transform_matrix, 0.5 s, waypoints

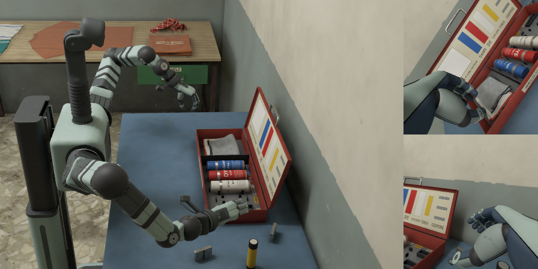R 525 -282 185, 32 76 -57, 89 -4 45, 59, tips 12 3 105, 18 75 105, 3 75 105, -10 75 102. L 426 298 225, 9 -2 -100, -98 17 -9, 23, tips 13 -21 104, 18 -57 105, 3 -57 105, -11 -57 103. Base. Camera 316 -1406 1132, 8 85 -52, 100 -8 3
right matrix: -0.320 0.891 0.323 0.525 0.651 -0.041 0.758 -0.282 0.688 0.453 -0.567 0.185; gripper: 0.059; thumb: 0.012 0.003 0.105; index: 0.018 0.075 0.105; middle: 0.003 0.075 0.105; ring: -0.010 0.075 0.102
left matrix: -0.174 -0.980 0.091 0.426 -0.985 0.174 -0.017 0.298 0.001 -0.093 -0.996 0.225; gripper: 0.023; thumb: 0.013 -0.021 0.104; index: 0.018 -0.057 0.105; middle: 0.003 -0.057 0.105; ring: -0.011 -0.057 0.103
base: 0.000 0.000 0.000

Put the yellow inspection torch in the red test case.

right matrix: 0.051 0.869 0.491 0.527 0.347 -0.477 0.807 -0.374 0.936 0.129 -0.326 0.159; gripper: 0.060
left matrix: -0.174 -0.980 0.091 0.425 -0.985 0.173 -0.017 0.298 0.001 -0.093 -0.996 0.225; thumb: 0.013 -0.022 0.104; ring: -0.011 -0.058 0.103
